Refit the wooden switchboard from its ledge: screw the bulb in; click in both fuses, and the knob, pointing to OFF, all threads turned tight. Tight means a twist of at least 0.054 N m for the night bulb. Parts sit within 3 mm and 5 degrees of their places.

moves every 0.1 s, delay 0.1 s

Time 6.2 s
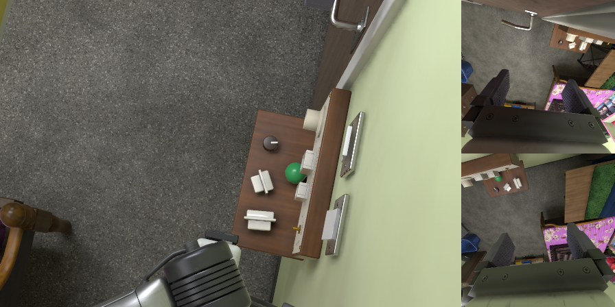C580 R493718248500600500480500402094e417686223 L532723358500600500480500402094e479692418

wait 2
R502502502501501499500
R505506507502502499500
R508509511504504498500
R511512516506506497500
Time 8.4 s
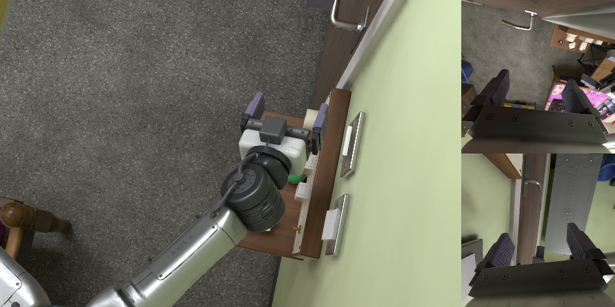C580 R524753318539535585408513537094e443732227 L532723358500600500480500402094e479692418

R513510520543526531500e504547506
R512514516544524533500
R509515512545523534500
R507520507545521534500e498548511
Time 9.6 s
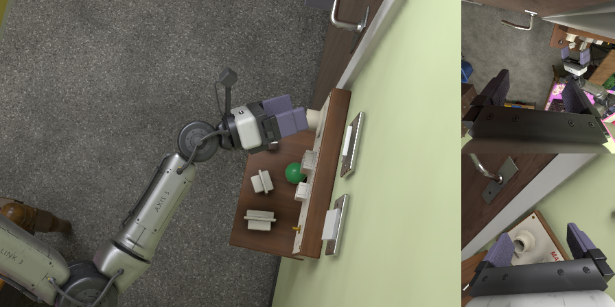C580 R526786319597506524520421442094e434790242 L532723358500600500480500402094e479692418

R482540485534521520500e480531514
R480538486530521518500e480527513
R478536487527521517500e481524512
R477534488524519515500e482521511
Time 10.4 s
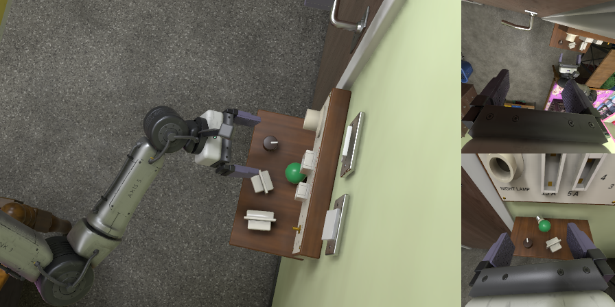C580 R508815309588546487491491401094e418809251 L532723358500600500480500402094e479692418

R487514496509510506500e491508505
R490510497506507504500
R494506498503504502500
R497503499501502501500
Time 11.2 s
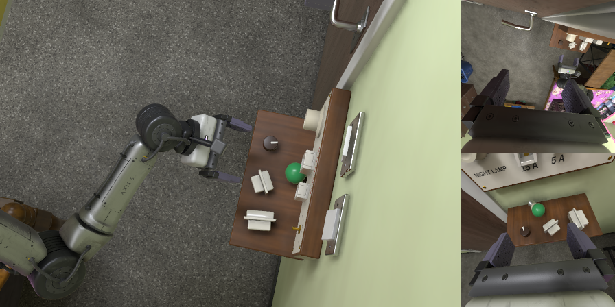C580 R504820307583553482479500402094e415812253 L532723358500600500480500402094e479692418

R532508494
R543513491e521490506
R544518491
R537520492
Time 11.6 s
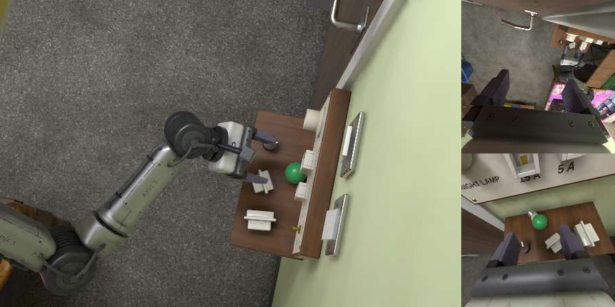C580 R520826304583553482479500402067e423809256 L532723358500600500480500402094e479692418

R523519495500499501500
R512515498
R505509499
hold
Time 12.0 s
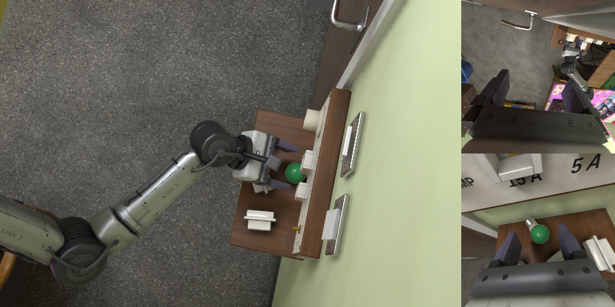C580 R528832302582554483480500402067e426808259 L532723358500600500480500402094e479692418

hold
hold
hold
R503505500500499499500
R506510500500498498500
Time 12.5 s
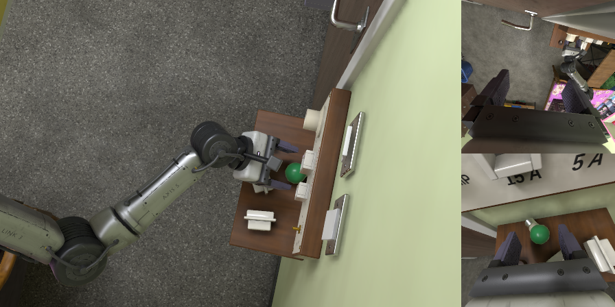C580 R528833302583553483480500402067e425808259 L532723358500600500480500402094e479692418

R508514499501498498500
R509516499501499498500
R509516498
R508514499500499500485e505498504
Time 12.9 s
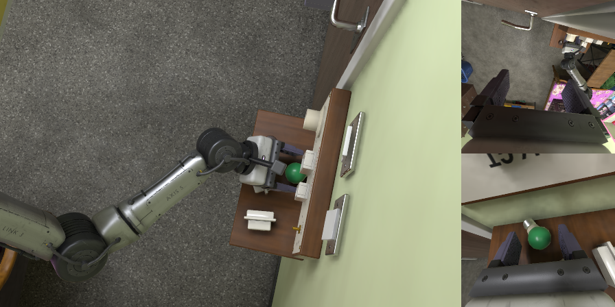C580 R532840302584551485482501402067e426809262 L532723358500600500480500402094e479692418

R506510499e505497502
R504506498500500500500
R502504500
hold
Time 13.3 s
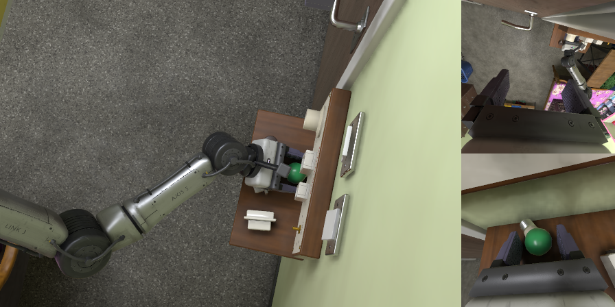C580 R534843301585551486483501402053e427808263 L532723358500600500480500402094e479692418

R500500500
R500499499500500500487
hold
hold
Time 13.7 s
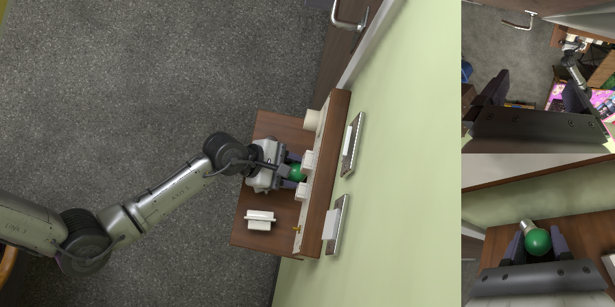C580 R534843301585551486483501402042e427808263 L532723358500600500480500402094e479692418

hold
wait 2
R494496502
R488491503498500499500
R481483506490499495500
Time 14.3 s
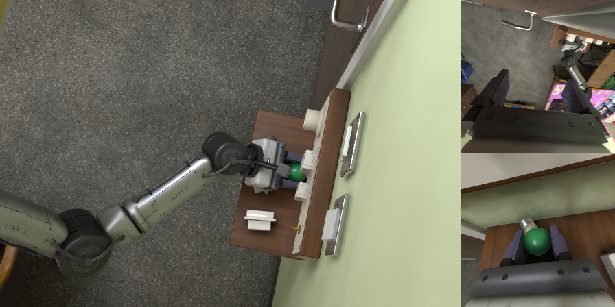C580 R532842302585551486483501402042e426809262 L532723358500600500480500402094e479692418

R478475510481498492500
R480469514473498489500
R484467515467500487500e505498503
R487467516464502488500
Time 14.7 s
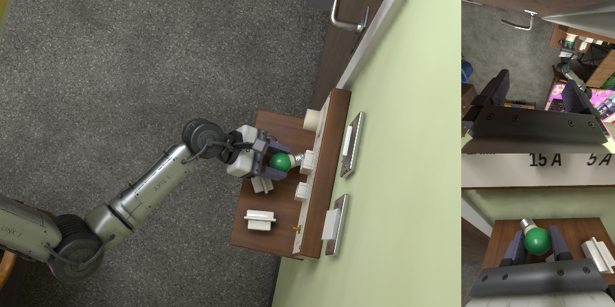C580 R523831306591533474483471406042e424810261 L532723358500600500480500402094e479692418

R490468515464504489500
R491469516464506490500
R491470516464509491500
R491468517464512492500e518491520
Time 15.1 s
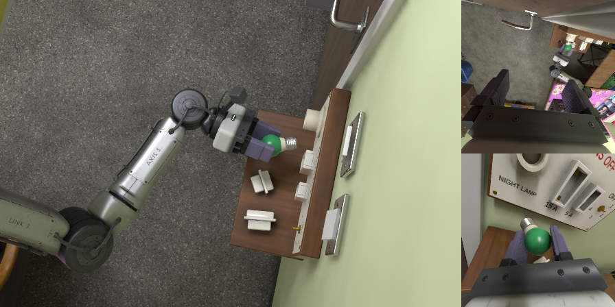C580 R518817313591499458470430436042e430808268 L532723358500600500480500402094e479692418

R492467518466514493500e520488520
R494465518469515494500
R496466518474514495500
R502476513483510496500
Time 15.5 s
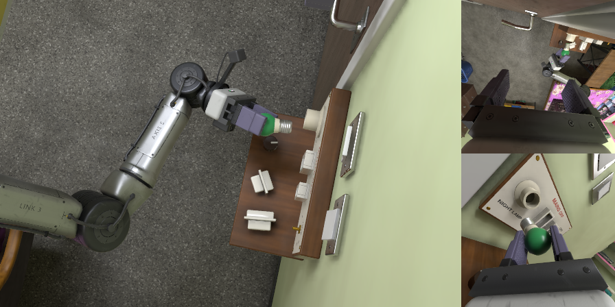C580 R515802321579467449453413484042e438803277 L532723358500600500480500402094e479692418

R508487505491506498500
R511494500496503499500
R510498498
hold
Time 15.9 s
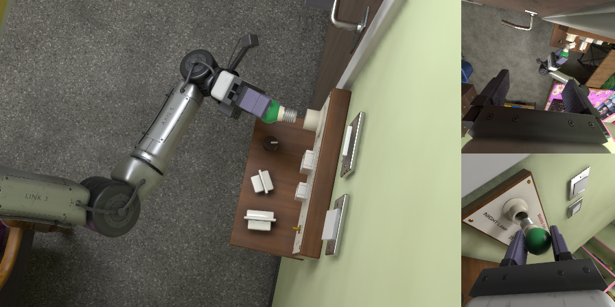C580 R518796323574457447450414500042e441800280 L532723358500600500480500402094e479692418

hold
R500501500
hold
hold
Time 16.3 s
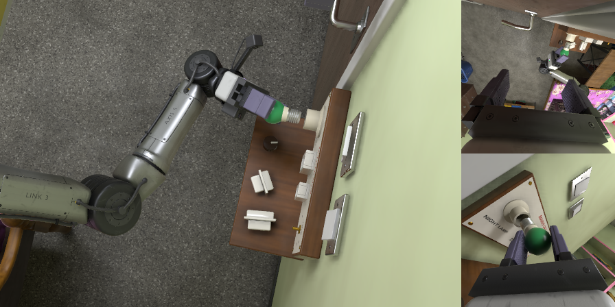C580 R519797323574458447450414499042e441800280 L532723358500600500480500402094e479692418

hold
R501500500500500502500
R503499499501499506500
R505499499501498506500
R506500498
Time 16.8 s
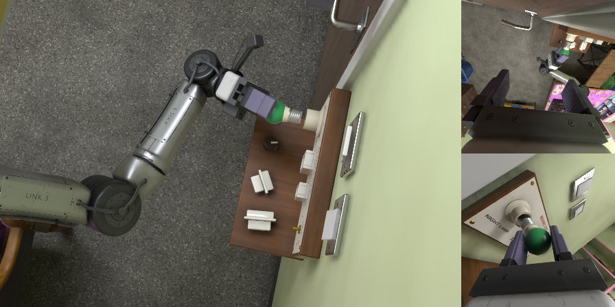C580 R520796323576462448455411498042e441800279 L532723358500600500480500402094e479692418

R506500498
R506500499
R506500499
R505500499
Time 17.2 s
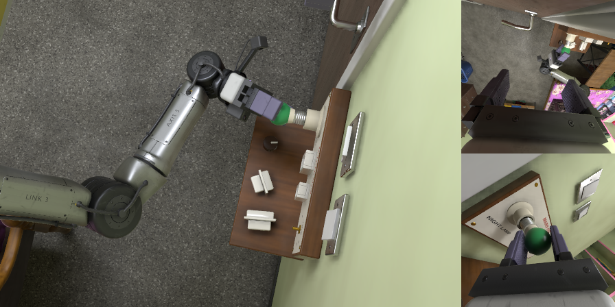C580 R523796322577463448456410498042e442799280 L532723358500600500480500402094e479692418

R505500499
R505500499
R506500499
R506500499
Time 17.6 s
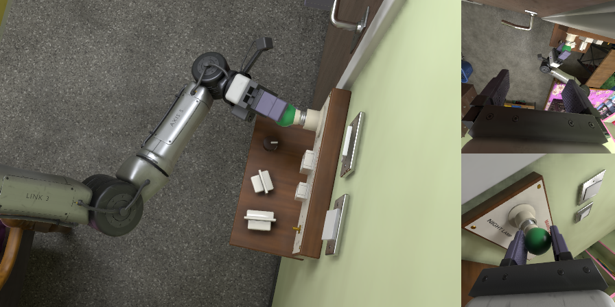C580 R525796322577463448455410498042e442799280 L532723358500600500480500402094e479692418

R500500500
hold
hold
hold
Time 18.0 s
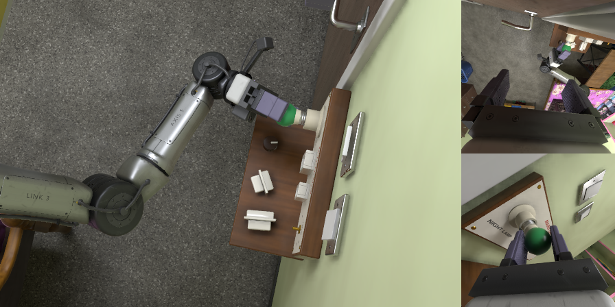C580 R525796322577463448456410498042e442799280 L532723358500600500480500402094e479692418

hold
hold
R500500499519501497500
R500501499538501493500
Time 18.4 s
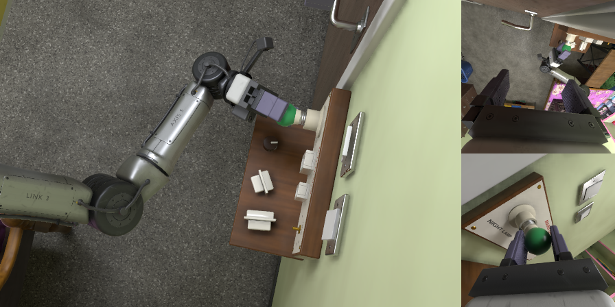C580 R525796322576468444454412488042e442800282 L532723358500600500480500402094e479692418

R500501499545501491500
R500502499545500490500e494507516
R500502499545500490500
R500502499542501491500
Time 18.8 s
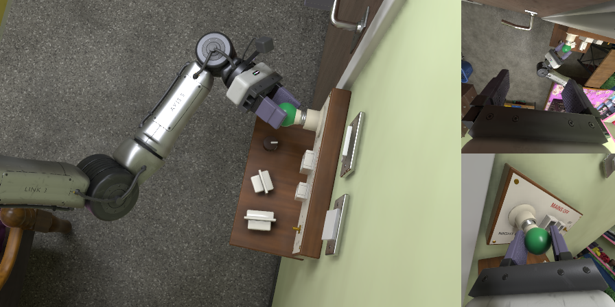C580 R525797321574501432443446438042e439803290 L532723358500600500480500402094e479692418

R500501500525501494500
R500501500508501498500
hold
hold
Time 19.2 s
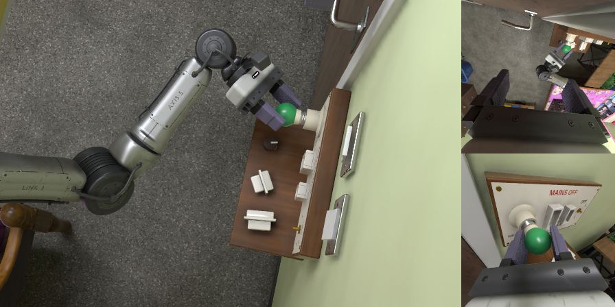C580 R525797321573513434441465427042e437805292 L532723358500600500480500402094e479692418

R500500500499500499516
hold
R500500500499501500500
hold
hold
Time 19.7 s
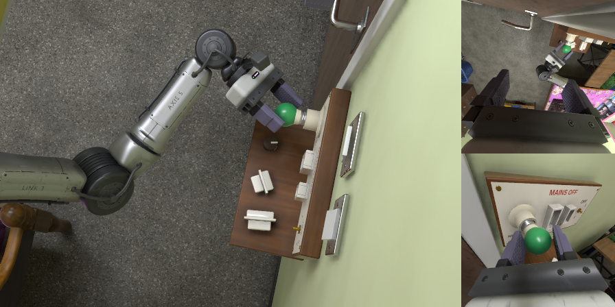C580 R525797321573513433440465428058e437805292 L532723358500600500480500402094e479692418

R500500500
R500500500492497506500
R501500501479491516500
R502500500468487524500e508492476
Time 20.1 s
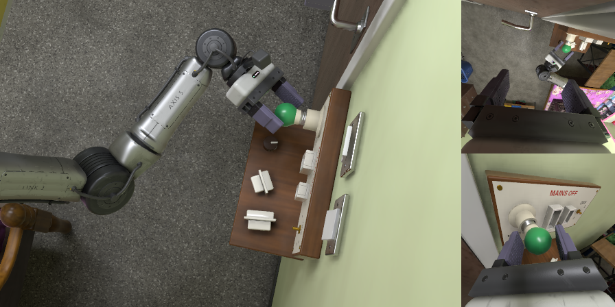C580 R525797321575512435446454430058e437804289 L532723358500600500480500402094e479692418

R502500499460486529500
R502500500455485530500
R501500501453484529500e511484470
R501500500452485527500
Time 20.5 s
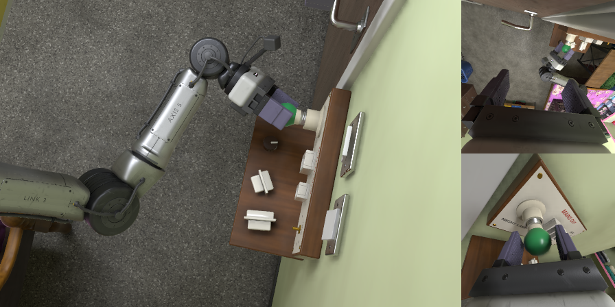C580 R525798321584509446489406468058e442799277 L532723358500600500480500402094e479692418

R502500499450486524500
R502501501449486522500e514474475
R501501501449486521500
R502499500448487519500
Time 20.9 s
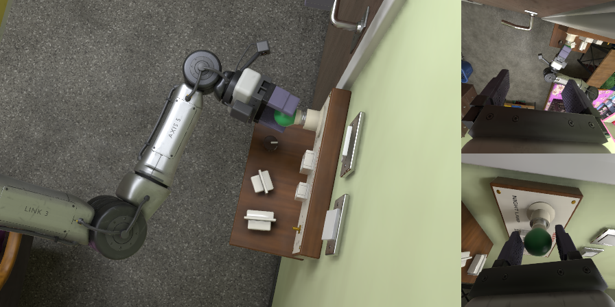C580 R526798322592505461523413544058e448788266 L532723358500600500480500402094e479692418

R502499500447488517500e515467482
R501500501449489514500
R501500500454490511500
R501500500467493507483
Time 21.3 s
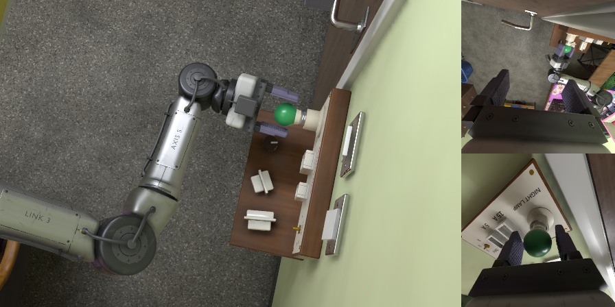C580 R526798322597502475525476594058e453774259 L532723358500600500480500402094e479692418

R500500500485497503500
R500500501
hold
hold
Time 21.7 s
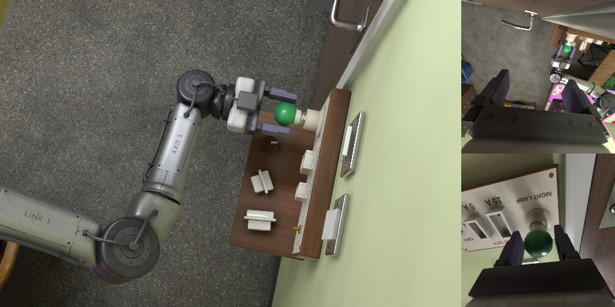C580 R527798322598501479521498598045e454772258 L532723358500600500480500402094e479692418

hold
hold
hold
R500500500522500495500e495510499
R500500500544500491500
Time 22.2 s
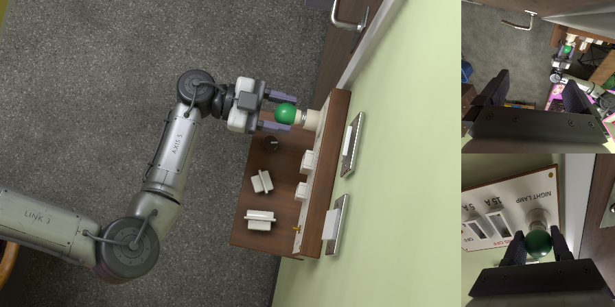C580 R527798322598501479521485597043e453774258 L532723358500600500480500402094e479692418

R500500500552501489500
R500500500553501489500
R500500500553501489500e484527503
R500500500552501489500
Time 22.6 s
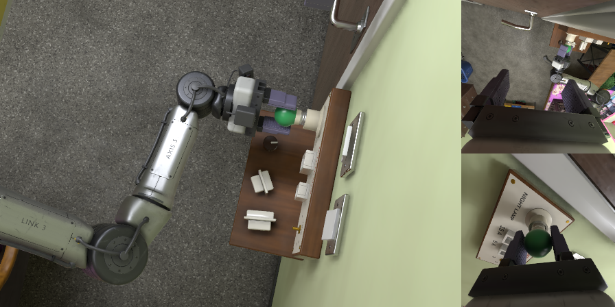C580 R527798322598501480512417555043e446787258 L532723358500600500480500402094e479692418

R500500500552501489500
R500500500552501490500e483525509
R500500500552501490500
R500500500552501489500e483523512
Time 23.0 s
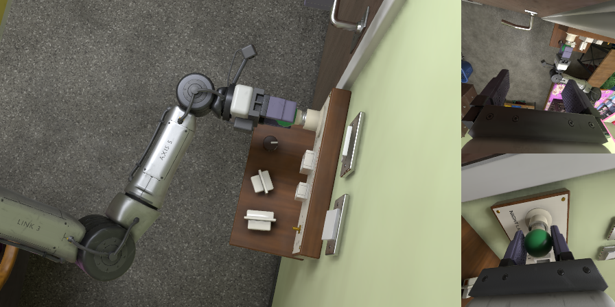C580 R527798322598501480497402479044e438798262 L532723358500600500480500402094e479692418

R500500500553501489500
R500500500553501489500e483521514
R500500500552501489500
R500500500552501489500
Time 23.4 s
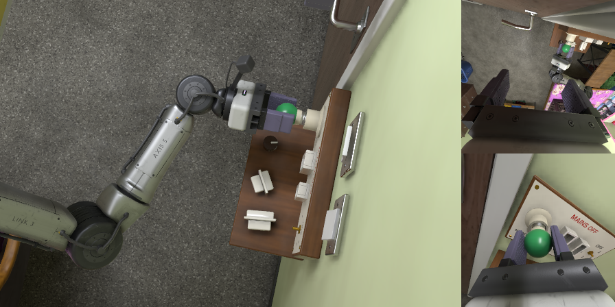C580 R527797322598501479483448416044e431807268 L532723358500600500480500402094e479692418

R500500500552501489500e483517519
R500500500552501489500
R500500500552501489500
R500500500552501489500e483514524
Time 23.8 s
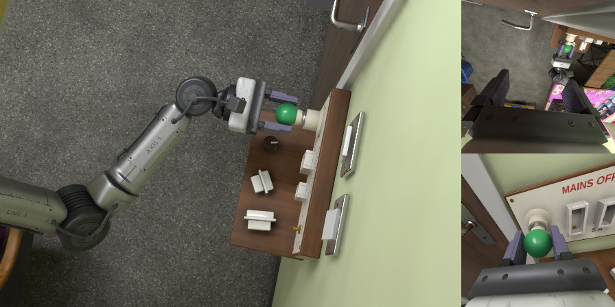C580 R527797322598501480480527406044e423815278 L532723358500600500480500402094e479692418

R500500500552501489500
R500500500552501490500e484511527
R500500501552502490500
R500500500553502490500e485507530
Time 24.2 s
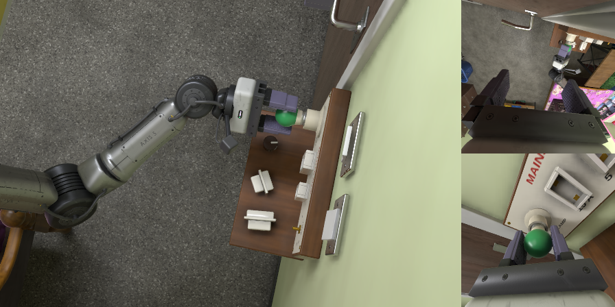C580 R527797322598501480489588454044e415820289 L532723358500600500480500402094e479692418

R500500501553501489500
R500500500549501490500
R500500501530501494500e492502519
hold
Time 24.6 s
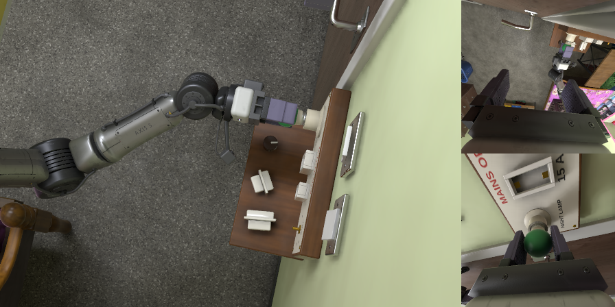C580 R527798322598501479503598519044e410821301 L532723358500600500480500402094e479692418

R500500500501500500500
hold
R499500501500500500515
hold
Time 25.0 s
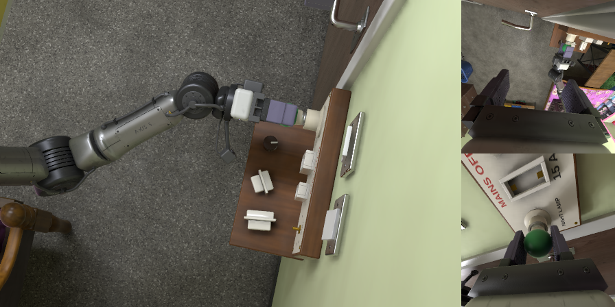C580 R527798321598501479503598520043e410822301 L532723358500600500480500402094e479692418

hold
hold
hold
hold
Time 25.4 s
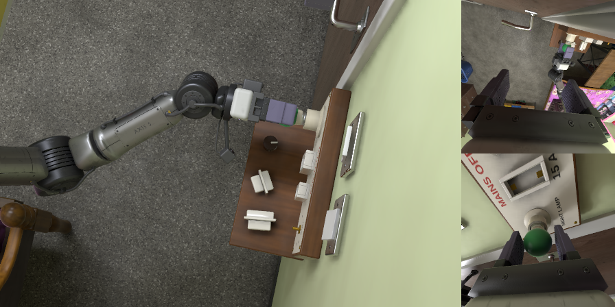C580 R527798322598501479503598520058e410822301 L532723358500600500480500402094e479692418

R501500499497500501500
R501500500482499504500
R500500500466499507500
R500500499455500510500e514496471
